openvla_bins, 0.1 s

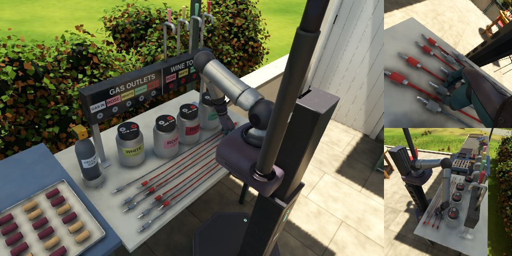R 203 29 1547, -14 66 74, 67 62 -42, 20, tips 15 30 124, 24 65 125, 6 65 125, -10 41 66, -22 39 60. Base. Camera 993, 5 -78 -62

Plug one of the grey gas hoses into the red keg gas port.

128 130 129 128 128 128 53 128 128 128 128 128 128 128 128 128 128 128 128 128 128 128 128 128 128
